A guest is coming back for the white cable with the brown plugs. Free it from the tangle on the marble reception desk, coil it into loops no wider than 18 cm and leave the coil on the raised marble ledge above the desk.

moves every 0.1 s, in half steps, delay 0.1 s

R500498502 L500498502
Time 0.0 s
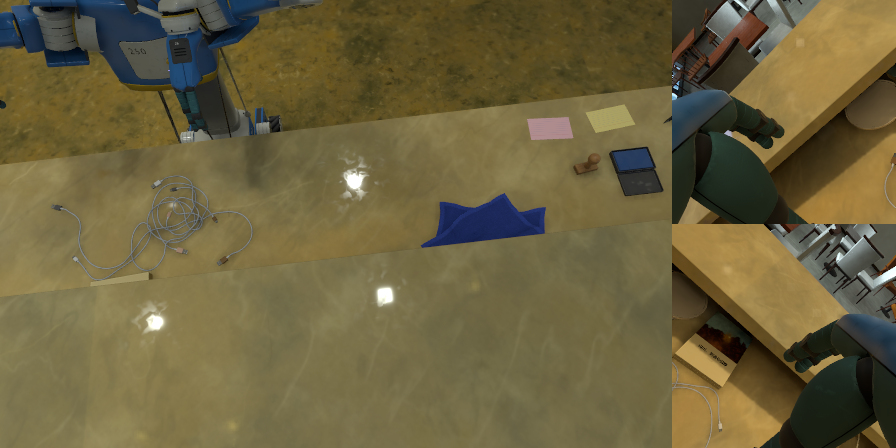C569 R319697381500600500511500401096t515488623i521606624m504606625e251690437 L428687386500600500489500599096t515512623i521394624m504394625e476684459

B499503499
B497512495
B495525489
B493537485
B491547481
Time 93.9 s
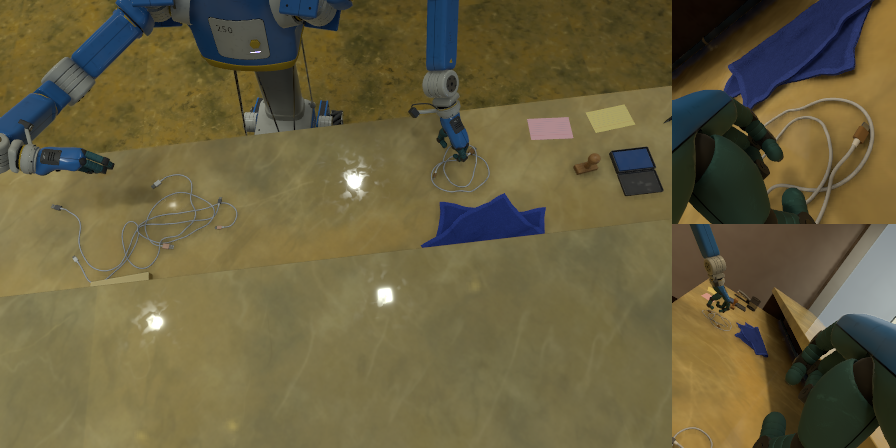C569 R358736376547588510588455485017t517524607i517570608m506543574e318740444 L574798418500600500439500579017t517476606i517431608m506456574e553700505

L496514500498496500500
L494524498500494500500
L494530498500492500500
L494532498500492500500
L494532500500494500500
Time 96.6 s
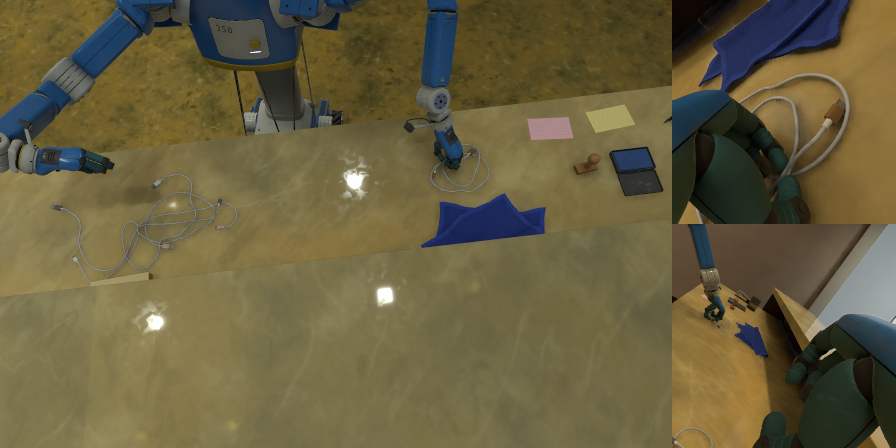C569 R358736376547588510588455485017t517524607i517570608m506543574e318740444 L573812417500600499433500575000t517465607i519445608m506456574e556706496

Li500505500
hold
Li501504500
Li501504499
Lt501493497i501505497m500500499
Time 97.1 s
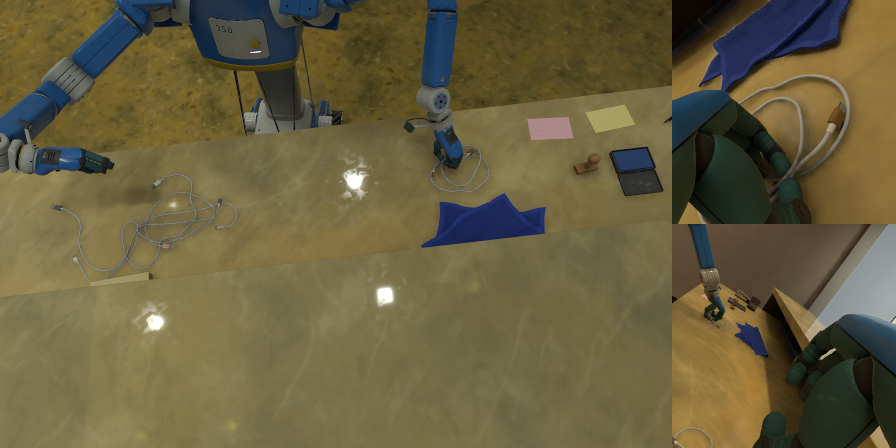C569 R358736376547588510588455485017t517524607i517570608m506543574e318740444 L573812417500600499433500575000t518467607i519449608m506456574e556706496

Lt501486493i502511492m500500497
Lt502481489i503515488
Lt502482490m500500497
Li503515489m500500497
Lm500500497
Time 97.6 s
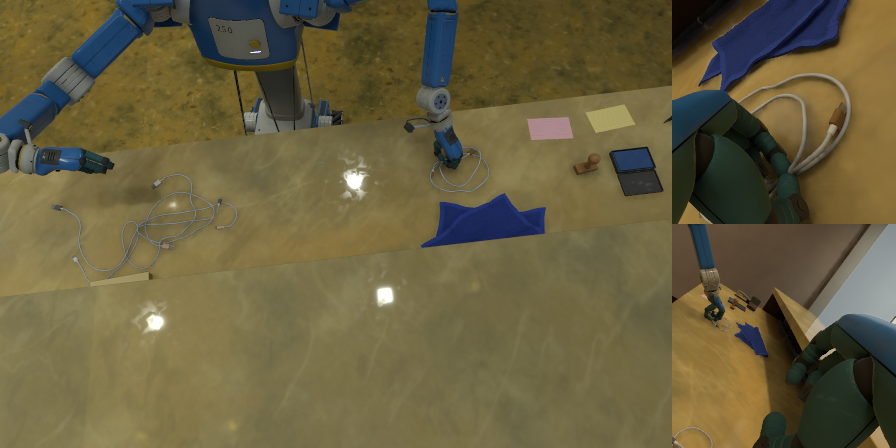C569 R358736376547588510588455485017t517524607i517570608m506543574e318740444 L573812417500600500433500575000t518464606i520450607m506456571e556706496

Lt502483490m500500497
Lm500500497
Lm500500497
Lm500500497
Lm500500497
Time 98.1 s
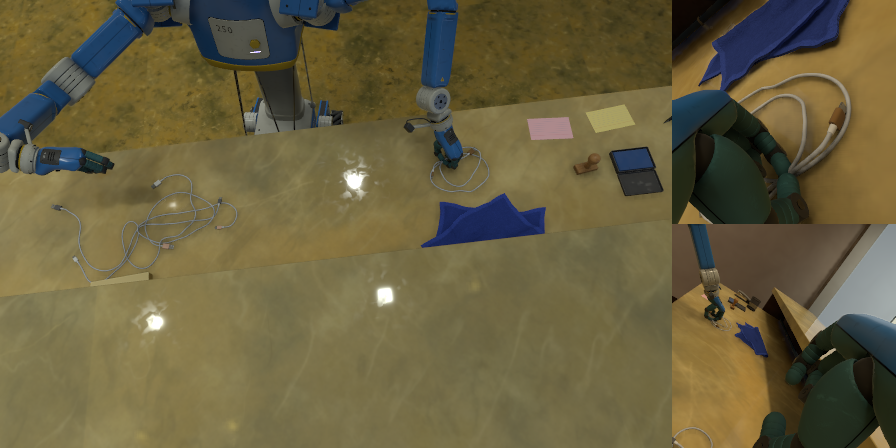C569 R358736376547588510588455485017t517524607i517570608m506543574e318740444 L573812417500600500433500575000t518464606i520450607m507456566e556706496

hold
Lm500499498
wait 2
L498498502
L498496502
L498490502
L500482502i503516489
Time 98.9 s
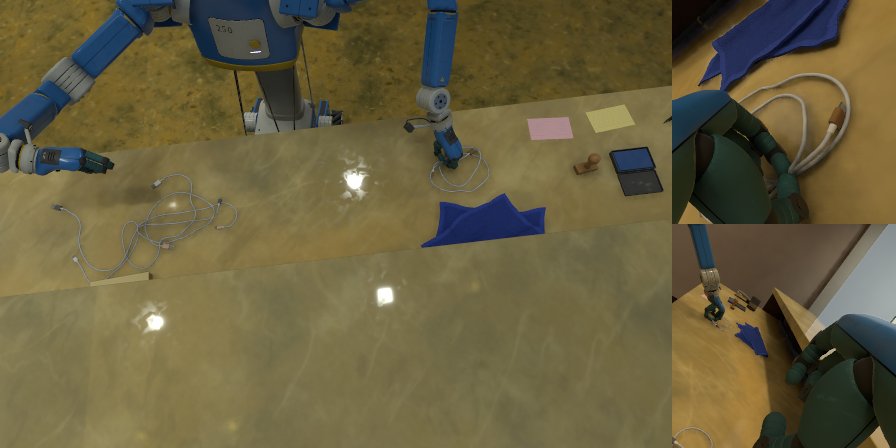C569 R358736376547588510588455485017t517524607i517570608m506543574e318740444 L573812417500600500434500575000t518464606i520450607m507455563e556705497

L500472500t502482490
L498464500
L496456498498502498500i504516488
L496448496496506496500t502481489i504516487
L496438494494510496500
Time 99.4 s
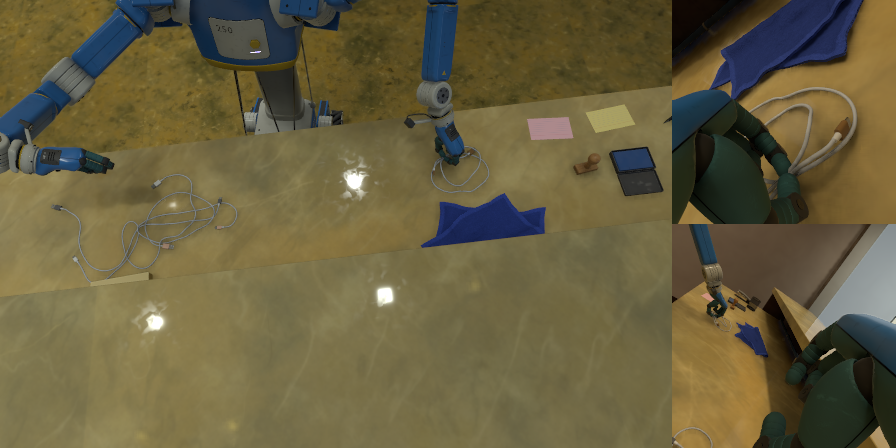C569 R358736376547588510588455485017t517524607i517570608m506543574e318740444 L573804417501600499434501575000t518463607i519450608m507455563e554702502

L496430490492512494500
L492426488490514494500e489488536
L490422486490514492500
L488422484490514492500
L484424482490514494500
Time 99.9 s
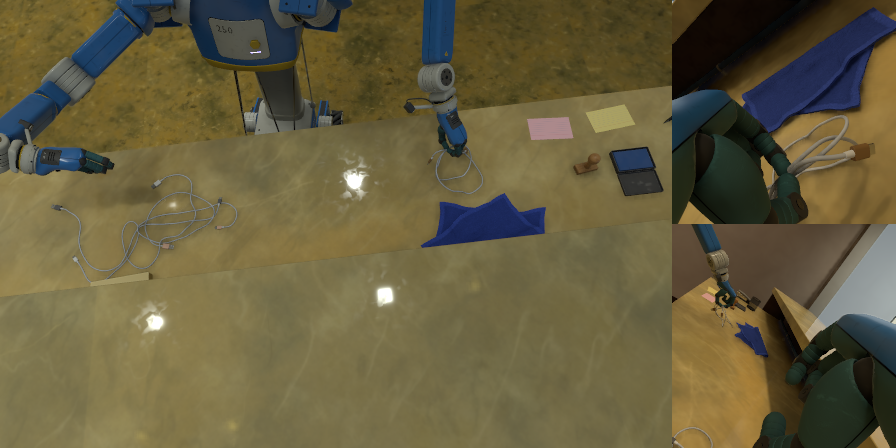C569 R358736376547588510588455485017t517524607i517570608m506543574e318740444 L571785413506599491444511582000t518463607i519450608m507455563e551698511

L482424482490514494500
L480424482490512494500
L478430482492510496500
L478436484492508496500
L482450488494506498500
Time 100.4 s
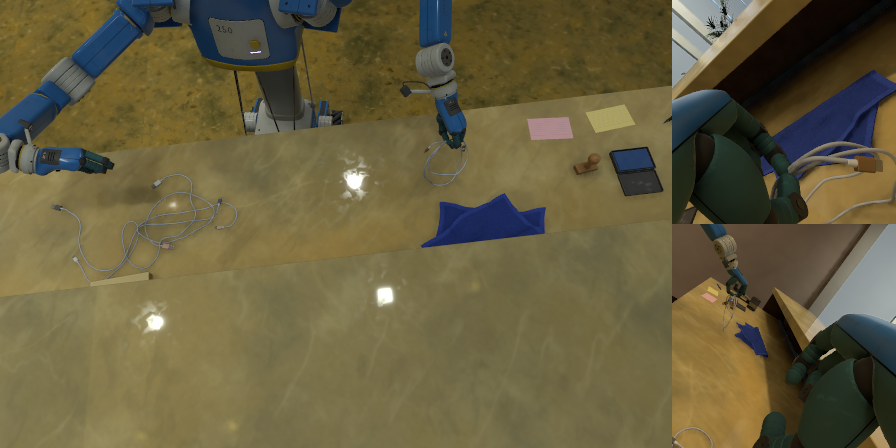C569 R358736376547588510588455485017t517524607i517570608m506543574e318740444 L567766407510598482454520587000t518463607i519450608m507455563e548695516

L488462492494506498500
L494476496
L496486498
hold
hold
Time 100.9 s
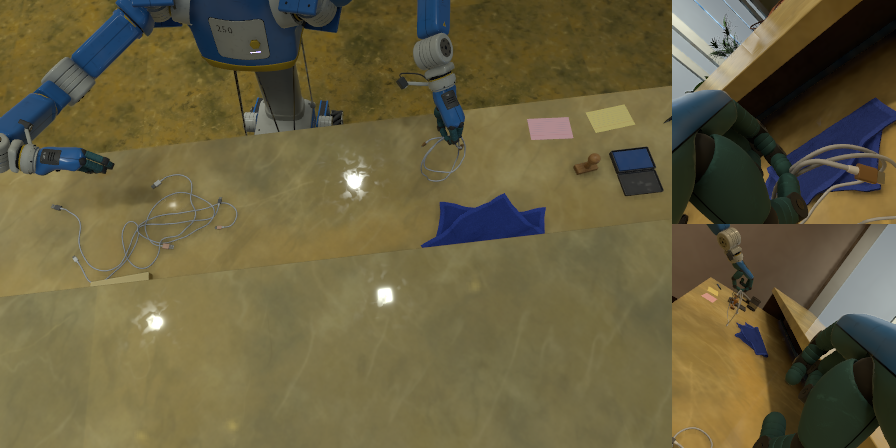C569 R358736376547588510588455485017t517524607i517570608m506543574e318740444 L564759405510597479457524587000t518463607i519450608m507455563e548694517

hold
hold
hold
L500498502
hold
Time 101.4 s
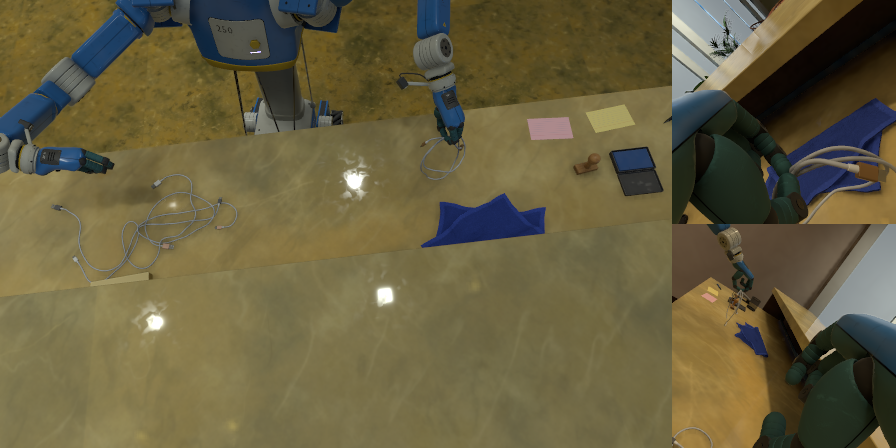C569 R358736376547588510588455485017t517524607i517570608m506543574e318740444 L565759405510597479457524587000t518463607i519450608m507455563e548694517

hold
hold
hold
hold
hold
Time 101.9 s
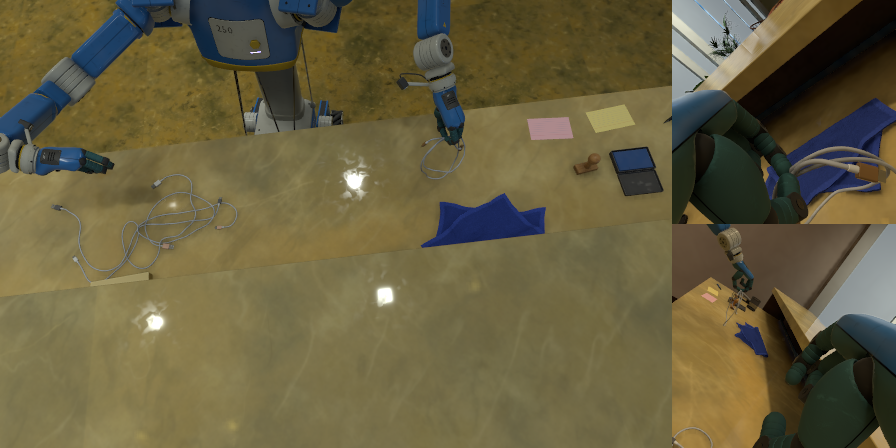C569 R358736376547588510588455485017t517524607i517570608m506543574e318740444 L565759405510597479457524587000t518463607i519450608m507455563e548694517

R500494502 L498494502
R500490502498502500500 L496490498e504506500
R502482500496506500500 L490480492498502498500e506508498
R506472498496510500500 L484470484496504498500
R510462498494514500500 L474454474494504498500
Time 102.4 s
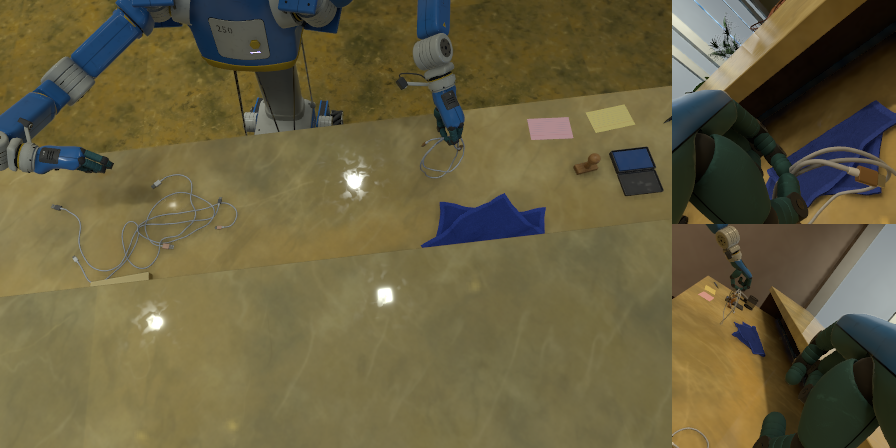C569 R359734375547588507588455483017t517524607i517570608m506543574e317739445 L563757403511597478458525587000t518463607i519450608m507455563e549695516

R510454496492518500500 L467440463492504498500
R510448496492520500500 L463430457490504498500
R512444494490520500500 L459422451490506496500
R514446494490520500500 L457420451490506496500
R514446494490520500500 L457420449490506496500
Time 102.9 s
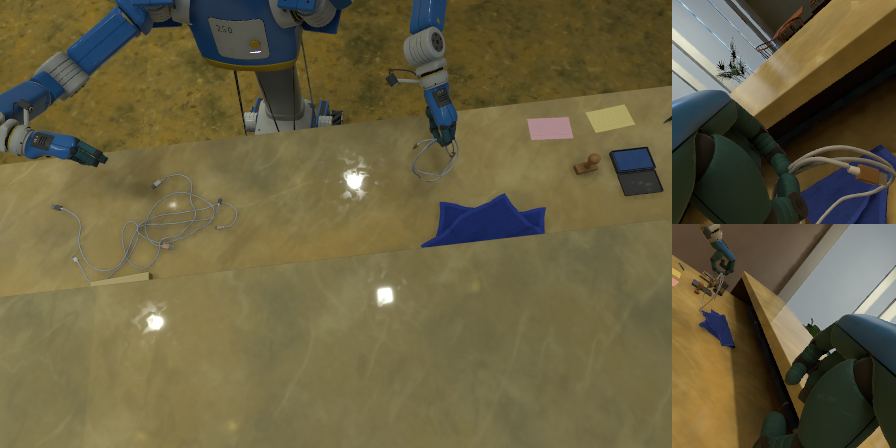C569 R362721373547588493584453472017t517524607i517570608m506543574e314736447 L554740391512595470463532587000t518463607i519450608m507455563e551697509

R514446494492520500500 L459422451490506496500
R514444494490520500500 L457422451490508496500
R514444494490520500500 L457422451490508496500
R514444494490522500500 L457420449490506496500
R514446494490522500500e496472506 L457420449490506496500
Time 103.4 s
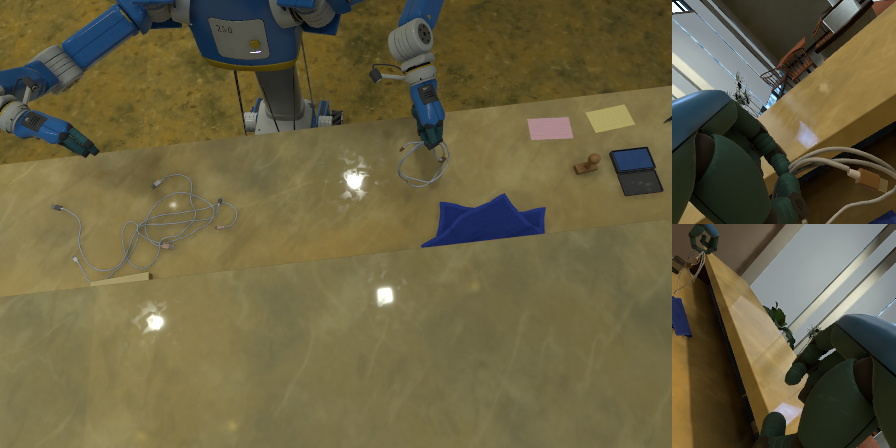C569 R366707370543587477578451461017t517524607i517570608m506543574e313730448 L543720377513591462470541586000t518463607i519450608m507455563e554701494

R514446494490520500500e496472506 L457422449490506498500
R512448494492518500500e502472500 L455426449488506498500
R512450494492518500500e504472498 L455430447488506496500
R510458494492516500500 L453442441488506496500
R508468498494512500500 L449456435486506496500e477506424
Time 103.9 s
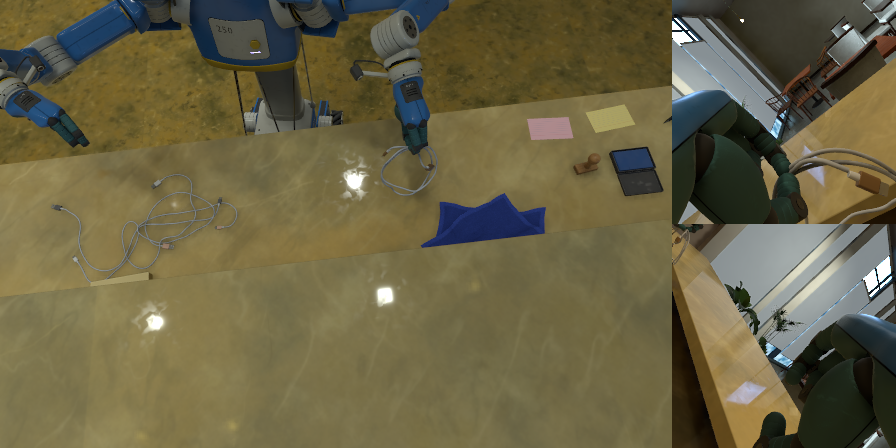C569 R370694367538585463570448451017t517524607i517570608m506543574e313723449 L532701362513587453476549584000t518463607i519450608m507455563e552705472

R504480500496508500500 L445472429484504496500
R502488502 L443482425484504496500
R500494502 L441490421484504496500
L442494419484504496500
L443496421484504496500
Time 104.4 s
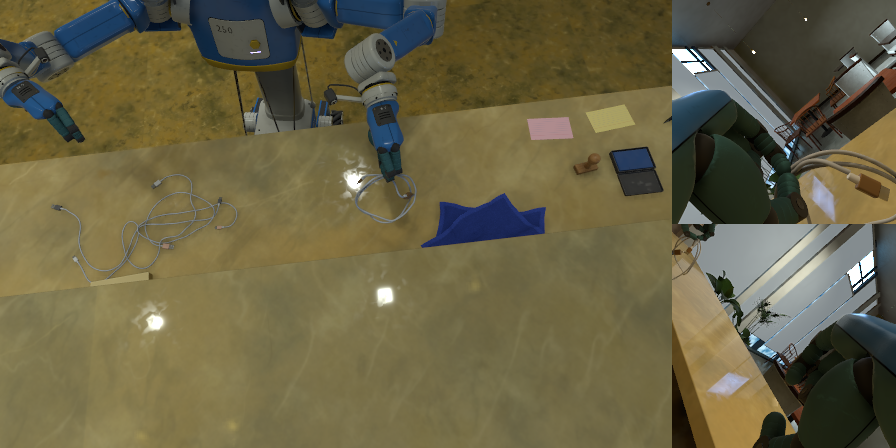C569 R371690367536584459568447449017t517524607i517570608m506543574e313721449 L518695341514580442481560578000t518463607i519450608m507455563e543708452

L443494421484504496500
L443492423484504496500e445510435
L445494421484504498500e441508439
L453500423484504498500
L459506425486504496500
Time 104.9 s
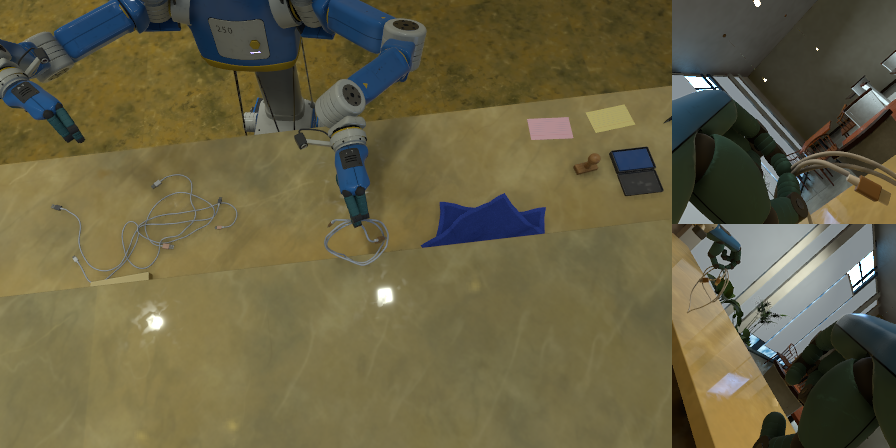C569 R371690367536584459568447449017t517524607i517570608m506543574e313721449 L503694318514571431485570570000t518463607i519450608m507455563e528711435

L473514431490502498500
L485520434492502498500
R500496504 L497526438494500498500
L503530440494500500500
L505530446
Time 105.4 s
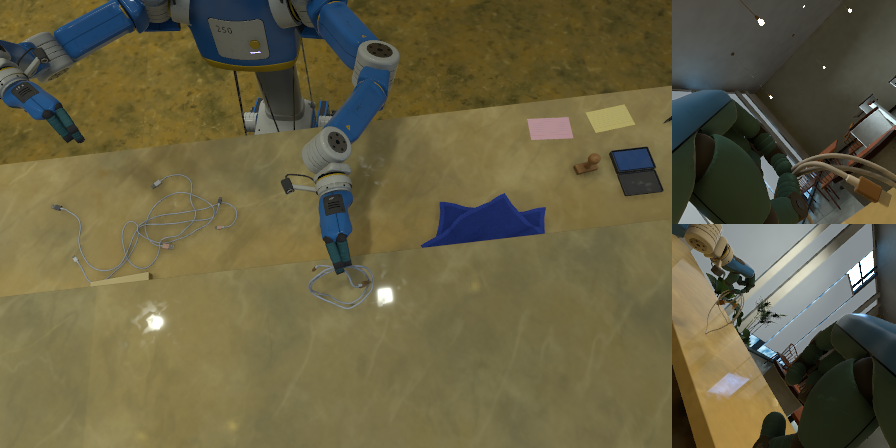C569 R371690367536584459568447449017t517524607i517570608m506543574e313721449 L498700299514566426488575565000t518463607i519450608m507455563e513715424

L505528450496500500500
L503520462
L502512476
L502504490
L502500498498500500500
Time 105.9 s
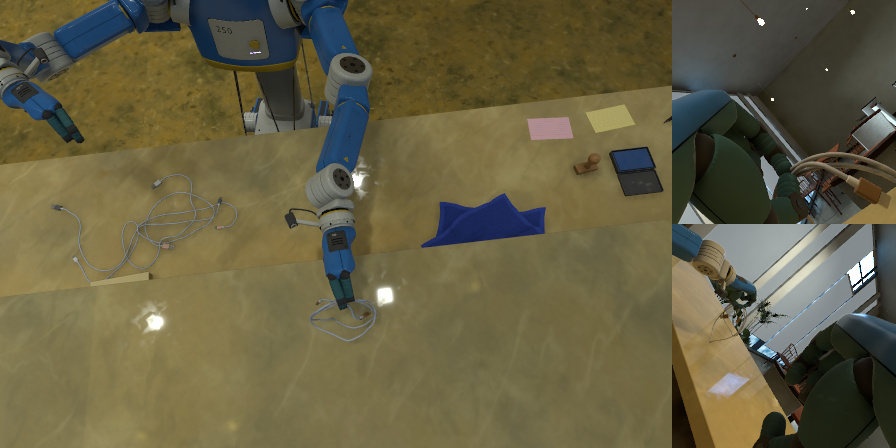C569 R371690366536584459568447449017t517524607i517570608m506543574e313721449 L499707287514565425488576563000t518463607i519450608m507455563e499715419

hold
hold
hold
hold
hold
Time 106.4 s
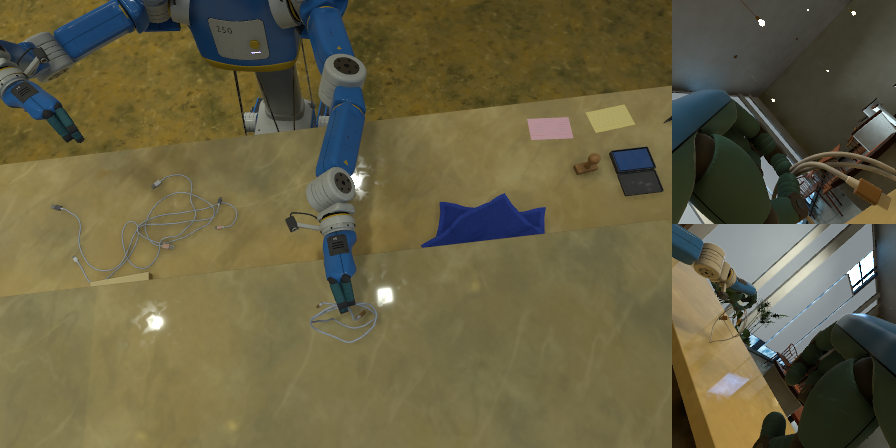C569 R371690367536584459568447449017t517524607i517570608m506543574e313721449 L499707286514564425488577563000t518463607i519450608m507455563e498715419

R502496502
R504496502 L502498508
hold
R502496504
hold
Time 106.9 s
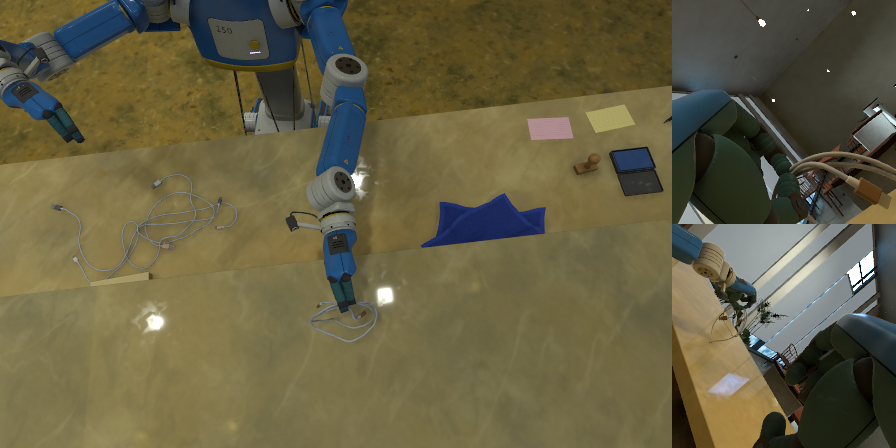C569 R371690366536584459568447449017t517524607i517570608m506543574e313721449 L500707287514564424488577563000t518463607i519450608m507455563e499716419

hold
hold
hold
L502498506
L502500508
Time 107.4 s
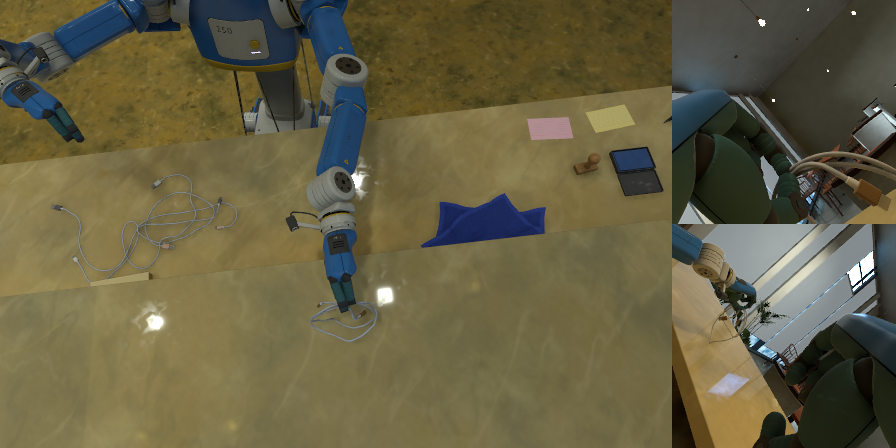C569 R371690367536584459568447449017t517524607i517570608m506543574e313721449 L499707287514564425488577563000t518463607i519450608m507455563e500716419

L504504512
L506510518500498500500
L503512530
L497514540502500500500e558514521
L495514546e556512521
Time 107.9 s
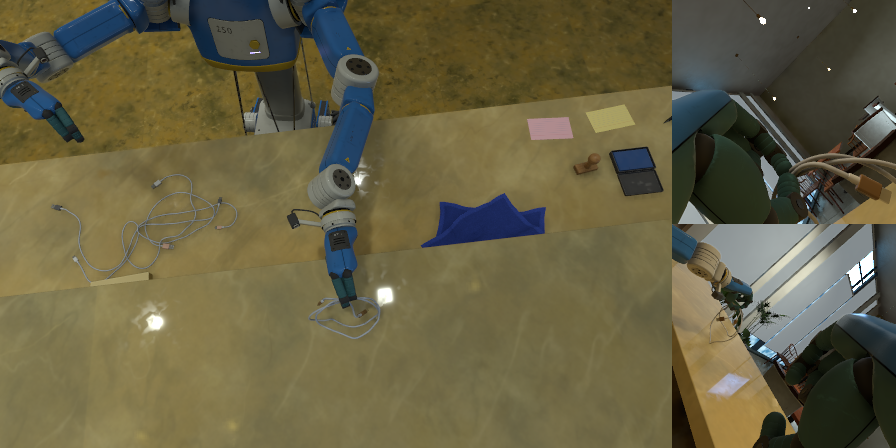C569 R371690366536584460568447449017t517524607i517570608m506543574e313721449 L500710291515564425488577563000t518463607i519450608m507455563e511719423

L493516548502500500500e550514523
L493522544504500502500e542512521
L493528540e536514519
L495532534504500500500
L495534528504500500500
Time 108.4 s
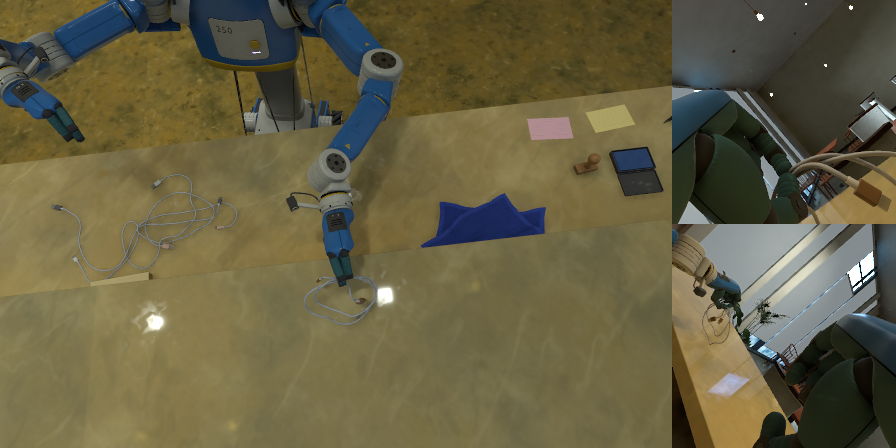C569 R371690367536584459568447449017t517524607i517570608m506543574e313721449 L498717302514566426487575565000t518463607i519450608m507455563e523723429

L496530522
L498526518502500500500
L500516512502500500500
L498506508
hold
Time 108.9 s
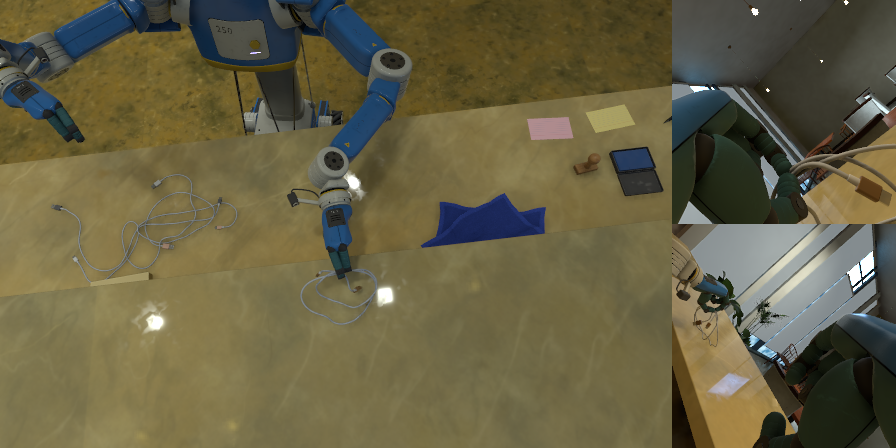C569 R371690367536584459568447449017t517524607i517570608m506543574e313721449 L498724306514568428487573567000t518463607i519450608m507455563e526726431

hold
hold
hold
hold
L500496500
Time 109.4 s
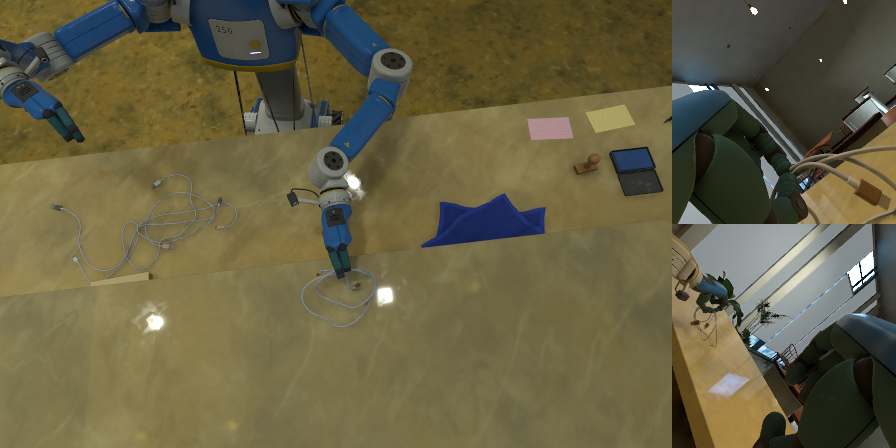C569 R371690367536584459568447449017t517524607i517570608m506543574e313721449 L497724307514568428487573567000t518463607i519450608m507455563e526726431

hold
hold
hold
L500500504
L498506506498500500500
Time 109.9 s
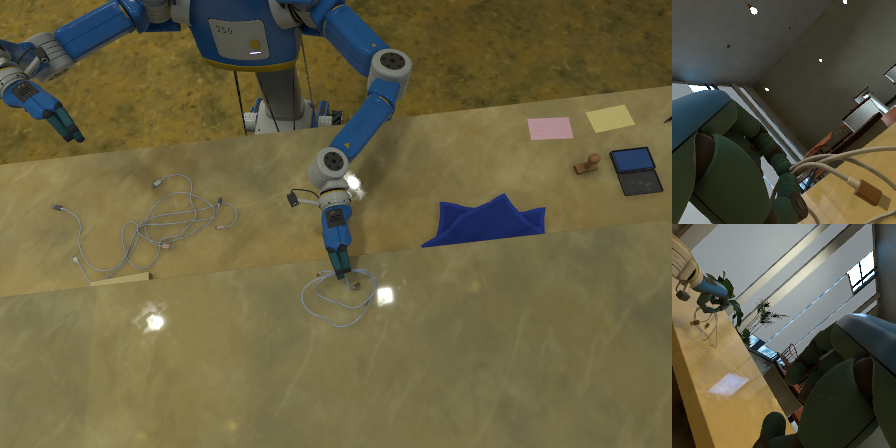C569 R371690367536584459568447449017t517524607i517570608m506543574e313721449 L497724306514568428487573567000t518463607i519450608m507455563e526726431

L500518510494500500500
L500528514492502498500
L500536518492502498500
L498538520492500500500
L498538524496500500500
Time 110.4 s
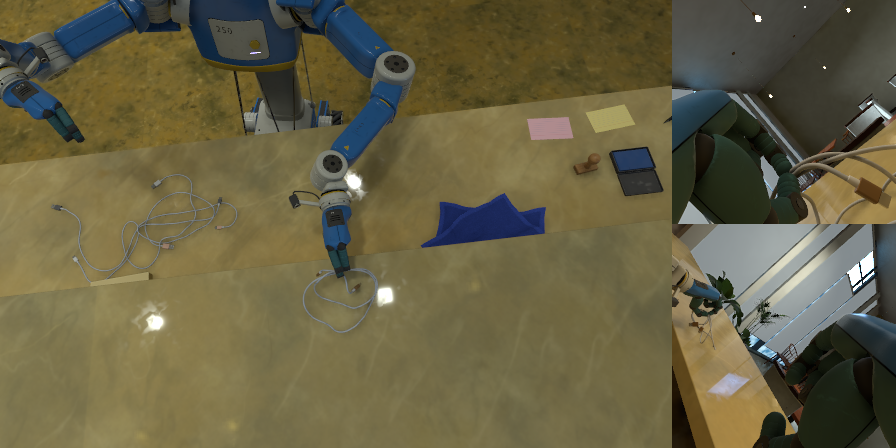C569 R371690367536584459568447449017t517524607i517570608m506543574e313721449 L497731309514564424488577563000t518463607i519450608m507455563e530733433

L495534528502500500500
L495530528508500502500
L495526528516500502500e510492508
L498524520522500502500e502482500
L498520508526500504500e494478494
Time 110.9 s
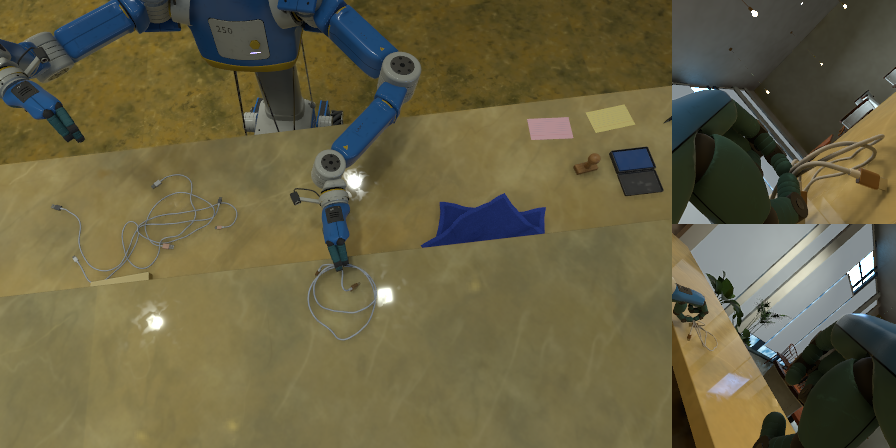C569 R371690367536584459568447449017t517524607i517570608m506543574e313721449 L496741316513569429487572568000t518463607i519450608m507455563e533733436

L500518494530500507500
L502516484534500507500
L504512476534500505500
L505508472530500505500
L505506472526500504500
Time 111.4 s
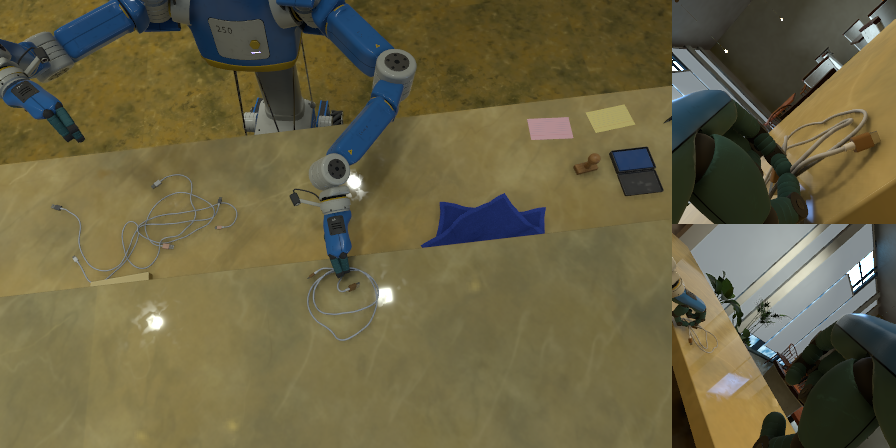C569 R371690367536584459568447449017t517524607i517570608m506543574e313721449 L497747312509587451484549585000t518463607i519450608m507455563e526728430

L502506476522500504500
L502502484516500504500
L502500494508500502500
L502498500i504517487
hold
